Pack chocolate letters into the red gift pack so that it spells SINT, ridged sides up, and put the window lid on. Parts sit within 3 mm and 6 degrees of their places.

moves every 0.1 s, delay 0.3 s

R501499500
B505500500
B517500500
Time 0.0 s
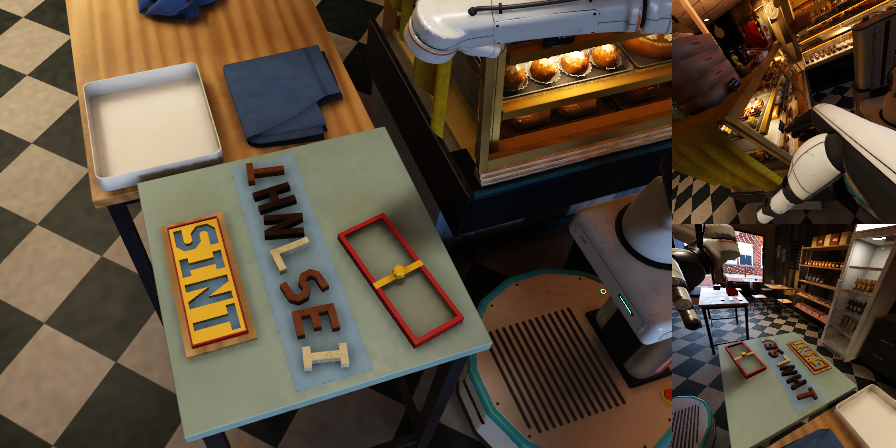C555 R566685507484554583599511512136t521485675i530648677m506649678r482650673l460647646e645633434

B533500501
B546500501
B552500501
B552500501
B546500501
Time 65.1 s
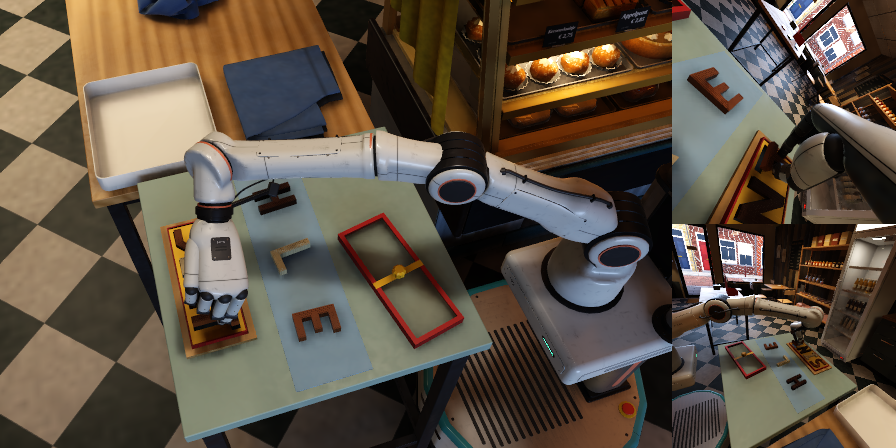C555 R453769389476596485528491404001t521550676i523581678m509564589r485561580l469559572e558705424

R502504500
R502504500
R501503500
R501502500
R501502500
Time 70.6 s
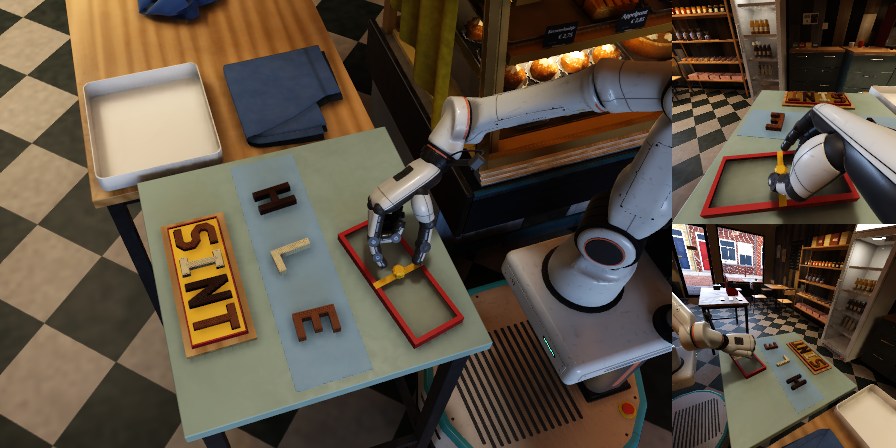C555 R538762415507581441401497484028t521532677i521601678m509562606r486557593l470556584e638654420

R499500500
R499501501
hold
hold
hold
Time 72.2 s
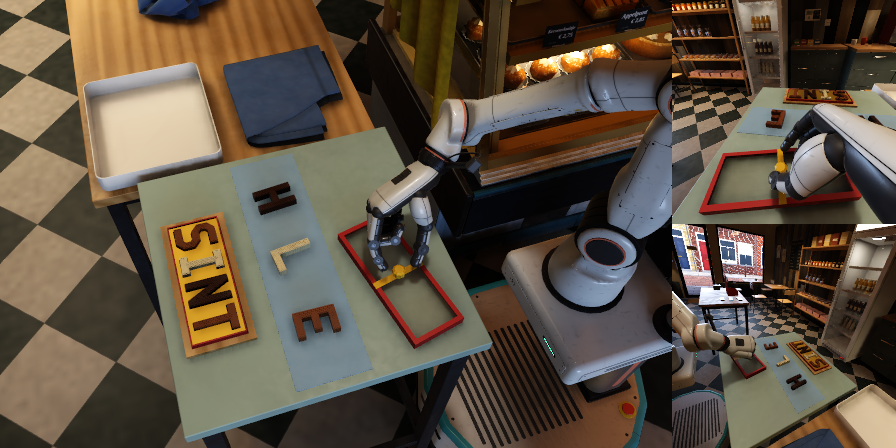C555 R538765415509581442401499483023t521536677i521598678m509562605r486557593l470556584e636654421

R500503500t500499500i500499500m500500501r500500501l500500501
hold
Rt500498500
Rt500503500i500498500
Rt500505500i500496500
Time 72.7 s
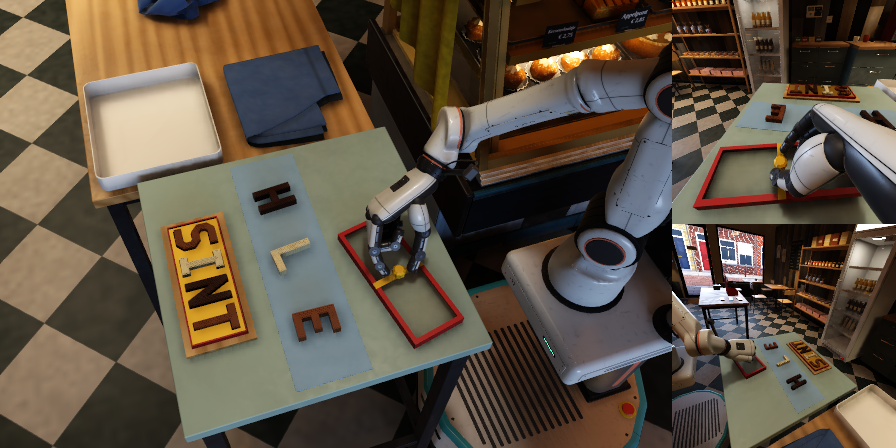C555 R539770416509581442402499483017t521540677i522595678m509561605r486557594l470556584e633654423

Rt500505500
Rt500504500i500496500
Rt500504500i500496500
Rt500504500i500496500
Rt500501500i500495500
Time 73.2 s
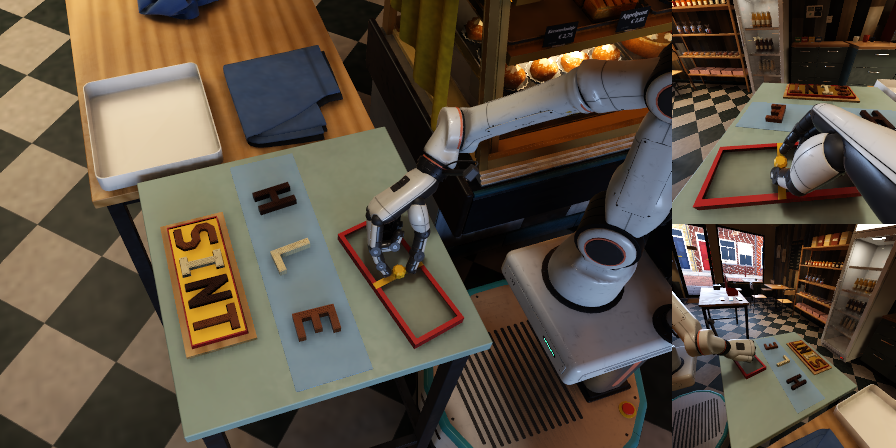C555 R539770415509581442402499483013t521543677i522592678m509562605r486557594l469556585e633654423

Rt500502499i500497499l501500499
Rt500506498i500494498m500500497r500500497l501500497
Rt501510497i501493497m500499495r500500496l501501496
Ri501493498m500500495r500500496
Rm500500495r500500496l501501496
Rm500500495r500500496
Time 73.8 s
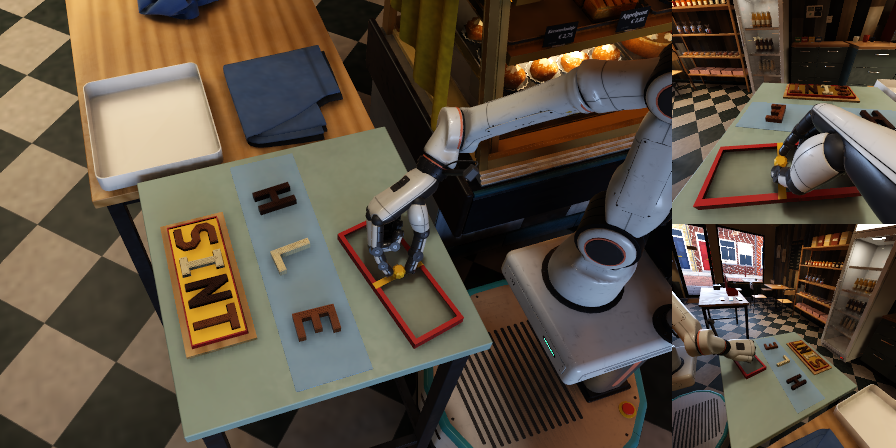C555 R539770416509581442402499483009t521545676i522588678m509562604r486557592l470556583e633654423

Ri501492498m500500496r500501496l500501497
Rm500500496r500501496l500501497
R500498500m500500496r500501496l500501497
R499490500
R495481500500501500500m500500496r499501496l500501497
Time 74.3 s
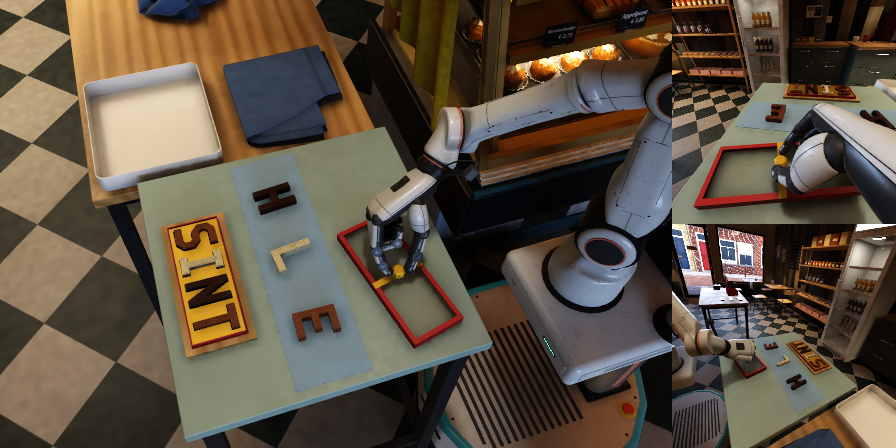C555 R539770415509581442402499483008t522546676i522589678m509562596r486558586l470558578e633654423

R480479500500502500500
R464481500500502500500m500501497r499502498l500501498
R455486499500503500500
R451490499500504501500t500508498m500502499r500502499
R450492499499504501500
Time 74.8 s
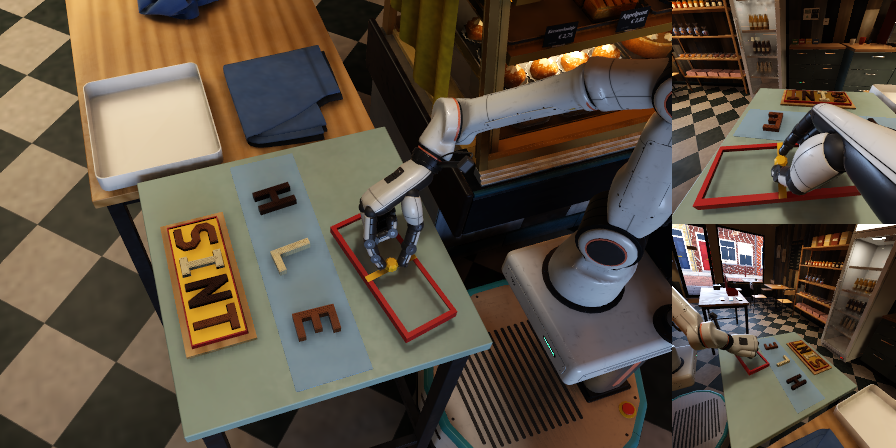C555 R533763415508581442401499485008t522546676i522589678m510562590r486559580l469559573e635654421

R448493500499504502500
R449495500500504502500
R449495499500505502500
R450496499500505502500
R449497499500505502500
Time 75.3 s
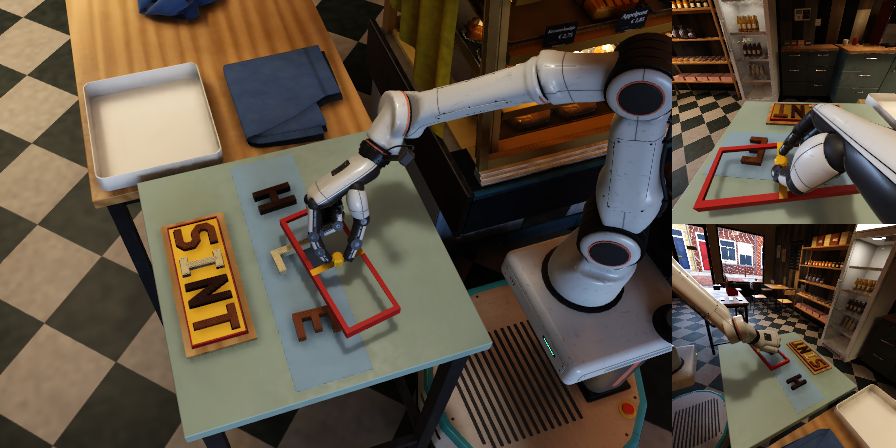C555 R505758415506581441401499490009t521546676i522589678m510564589r486561580l469560573e619656427

R448498499501505502500
R449499499501505502500
R449499499500505502500
R449501499500505502500
R451502499500505502500
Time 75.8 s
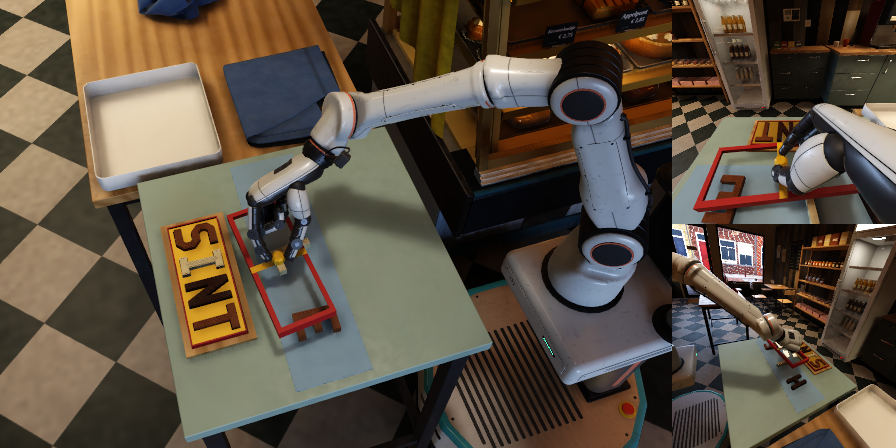C555 R477757414502581442400499496009t521546676i522589678m510564589r486561580l469560573e601663431

R453503499500504502500
R459505500500504503500
R467507500500504503500
R480509499500503502500
R491510500
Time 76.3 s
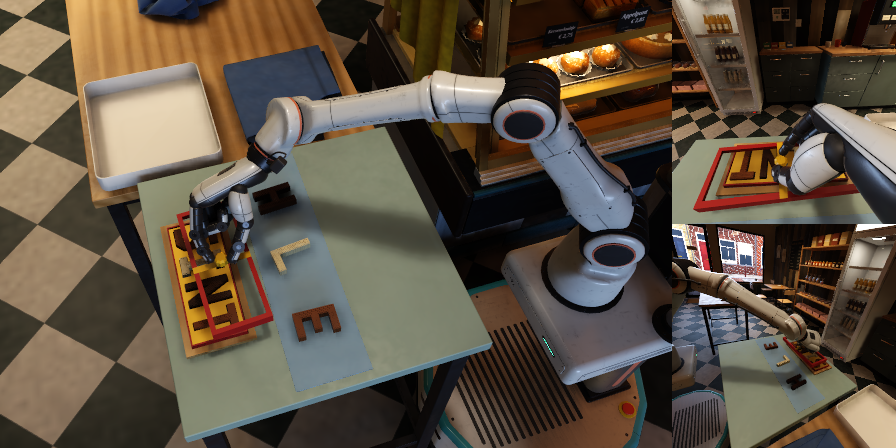C555 R450759414498581442400499502009t521546676i522589678m510564589r486561580l469560573e582675433

R498506500
hold
R501499500500501501500
hold
hold
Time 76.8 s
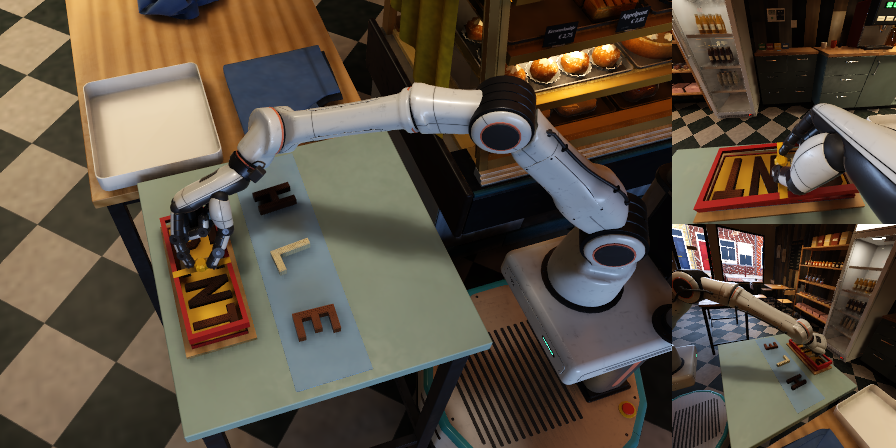C555 R442763414496581441400498504009t521546676i522589678m510564589r486561580l469560573e574682433

Rt502508498
hold
R501498500
R502498500
hold
hold
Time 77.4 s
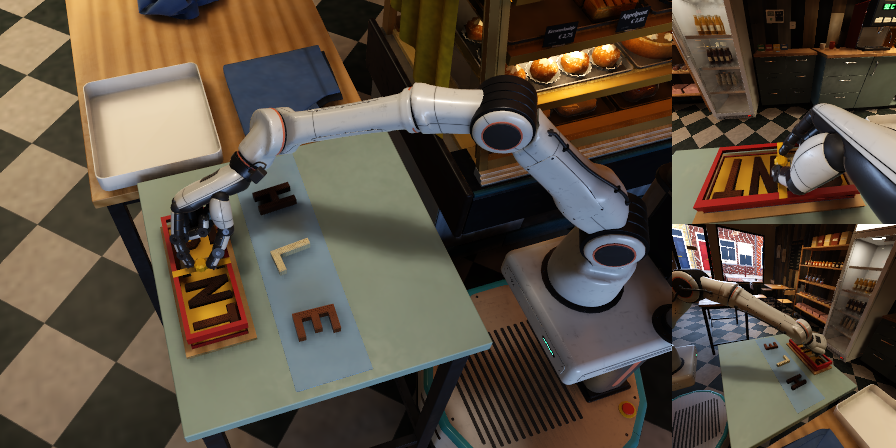C555 R441764414495581441400497505009t522546676i522589678m510564589r486561580l469560572e575682433

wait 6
R501499499
R502500498
R502501498501500500500
R502502498
R502502499
